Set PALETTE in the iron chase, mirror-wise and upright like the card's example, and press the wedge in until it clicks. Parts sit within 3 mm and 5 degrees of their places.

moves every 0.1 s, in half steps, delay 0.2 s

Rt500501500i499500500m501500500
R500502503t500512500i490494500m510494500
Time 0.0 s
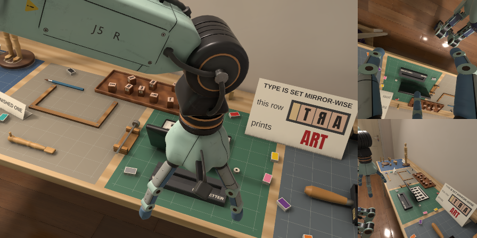C540 R513612337500600500412500547142t500418647i571541647m429541647e432527320

R501506506500504500500
R499514517500512500500t500510499i491495499m509495499
R501526531500520500500t500507499i491495499m509495499
R502540547500536500500t500506500i492495500m508495500
R504550558500552500500t500506500i496497500m504497500
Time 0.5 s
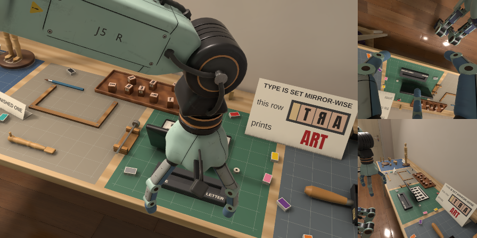C540 R514617342500600499418500557115t500433646i557533646m444533646e434527321

R503556565500566500500t500506500i497498500m503498500
R503560568500576500500t500504501i486492500m514492500
R502560567501580498500t500501500i498499500m502499500
R502560567501580498500t500503500i494497500m506497500
R502562567503580500500t500501500i506504500m494504500
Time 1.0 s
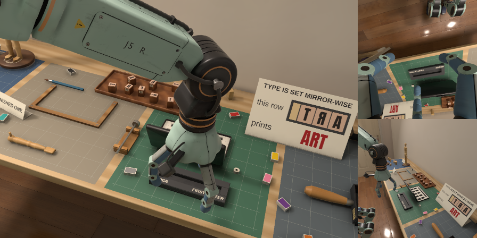C540 R515633360500600499471501596097t500439647i547527647m453527647e443532328

R505566566503576500500
R505570562500562500500t500499500
R506576558500548500500i502501500
R506566545501528498500
R504552531
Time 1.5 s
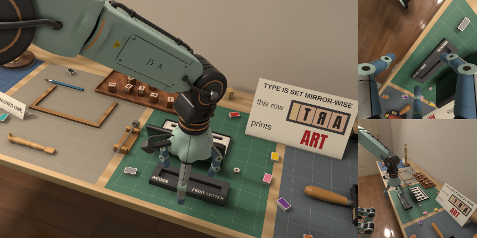C540 R516650376500600499526501596104t500440647i552530647m448530647e453542339

R504536518503502500500
R503522510
R500508503
R500502500
hold
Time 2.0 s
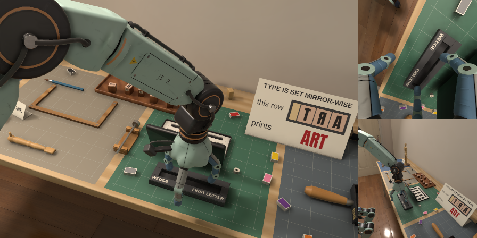C540 R517659381500600500531500595104t500440647i552530647m448530647e457547343

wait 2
R500502500
R502506501
R502516501
R503524502
R503528502
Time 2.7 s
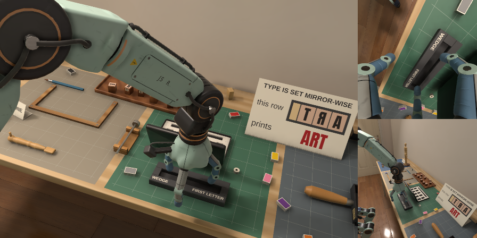C540 R517660381500600500531500595104t500440647i552530647m448530647e458548343

R504526501
R502520497
R500516490
R496508482
R493502477
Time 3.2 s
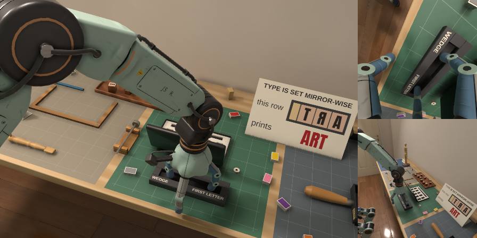C540 R518667380500600500531500595104t500440647i552530647m448530647e460551345

R491500476m500498500
R491500473i500495500m500495500
R491500473i499494500m501494500
R491500473i499493500m501493500
R495500481i499493500m501493500
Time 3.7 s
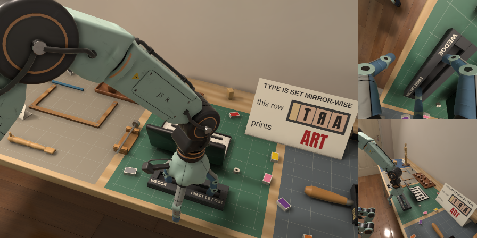C540 R516667375500600500531499595107t500440647i552534646m448534646e459548342

R497500488i499492500m501492500
Ri499492500
Ri499493500m501494500
R500500497
hold
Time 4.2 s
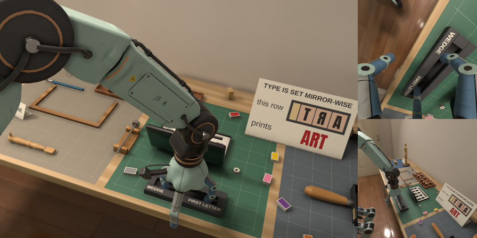C540 R515667372500600500531500595103t500440647i552529646m448528646e458547341

hold
Ri499498501m501498501
Rm500499501
hold
Ri499499500m501500500
R500496503i499500500
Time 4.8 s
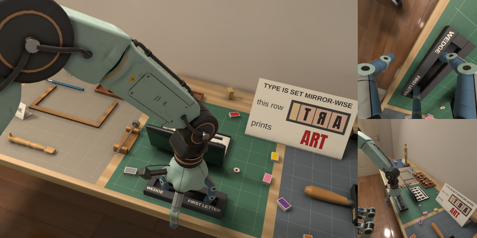C540 R515667372500600500531500595103t500440647i552528647m448528647e458547341

R501490506m501501500
R502478504i500501500m500502500
R500466503i500502500
R502446501
R500426503500498500500m499501500
R497406508501492498500
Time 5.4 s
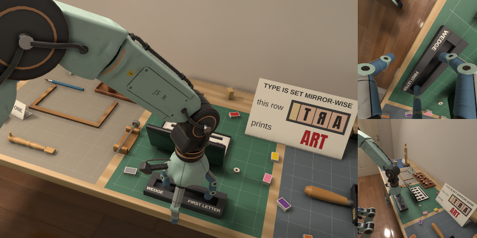C540 R515659373500600500531500595103t500440647i551529647m449529647e455544339

R487394520503484500500
R470398545506478499500
R454418570507472498500
R440446592508466496500
R435474601508464496500
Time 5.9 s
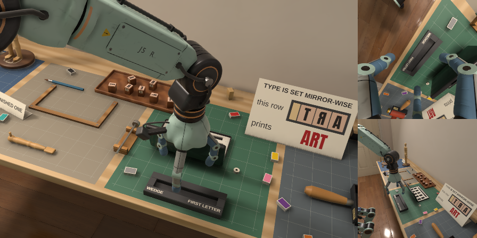C540 R509633382502600504515496599103t500440647i551529647m448530647e444536335

R433492605509464494500
R433500605510462493500
R432504606509462492500
R433506605509462492500
R432506606509460492500
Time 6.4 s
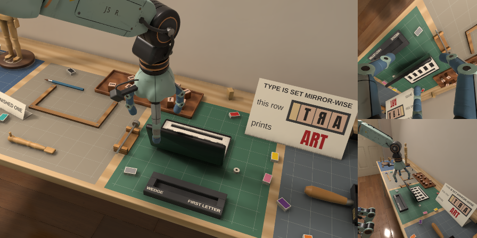C540 R493630408505599512483489598103t500440647i551529647m448530647e437536341

R432504602509462492500
R430504605509466492500
R432504606507468490500
R435504601506472492500
R440504592506476492500
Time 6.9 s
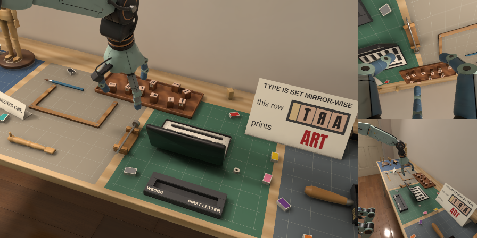C540 R474631437508598520449486585103t500440647i551529647m448530647e434542353

R451504574506484495500
R466504552504490498500
R481502531501494498500
R491500516
hold
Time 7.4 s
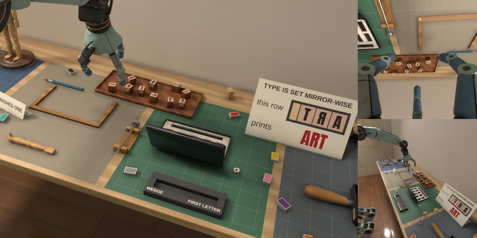C540 R461632457509596525435487575103t500440647i551529647m448530647e431549363

hold
hold
hold
R500500500t500513500i489494500m491506500
Rt500527501i482490501m488507499
Rt500526500i482490500m479512494
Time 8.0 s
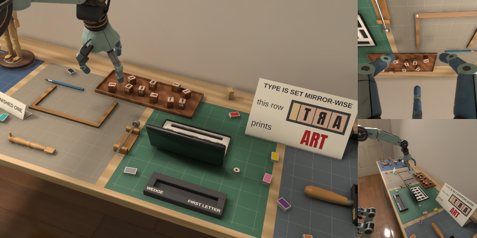C540 R461632459509596525434487574102t500443647i550528647m446531647e430549363

Rt500521499i484491500m479512492
Ri486492499m480512490
Rm484509491
Rm488507492
Rm491505494
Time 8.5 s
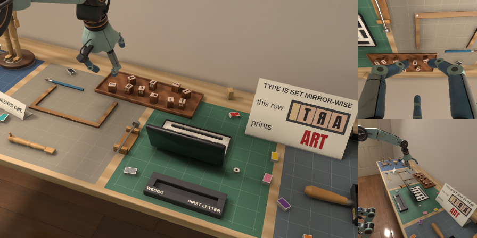C540 R461632459509596525434487574085t500473647i526515647m418547638e430549363

Rm493504496
Rm494503496
Rm494503496
Rm494503495
B501500500
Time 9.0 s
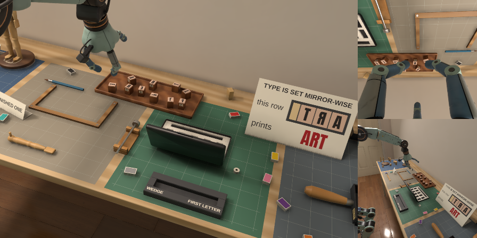C540 R461632459509596525434487574092t500473646i523513647m407554630e430549363

B508496500
B521490500
B534484500
B545480500
B549478500
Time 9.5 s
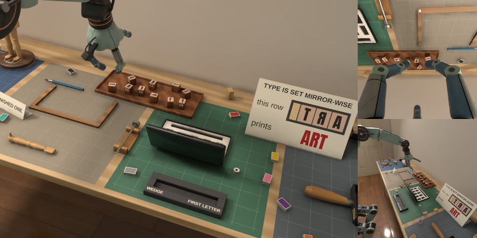C540 R468631464510596526434487574095t500473646i523513647m403556627e438549368

B549478500
B543480500
B533485500
B519491500
hold
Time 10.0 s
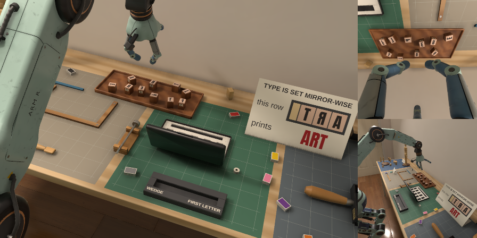C540 R490632481509596525434487574095t500473646i523513647m403556627e459550385

hold
hold
hold
hold
hold
